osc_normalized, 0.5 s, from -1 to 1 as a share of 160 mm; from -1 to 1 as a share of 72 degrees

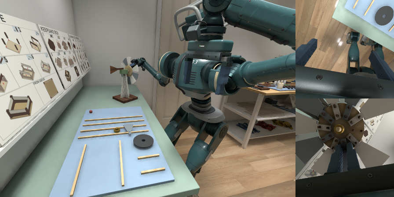R 222 -573 1058, 87 47 -16, -28 73 62, 10. L 331 301 1115, 0 -1 -100, 0 -100 1, 110. Base. Camera 665 569 1209, -46 -82 -34, -88 48 4

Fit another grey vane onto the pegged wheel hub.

[0.052, -0.015, -0.035, 0.145, 0.049, 0.008, 0.99, 0.000, 0.000, 0.000, 0.000, 0.000, 0.000, -1.00, 0.000, 0.000, 0.000]
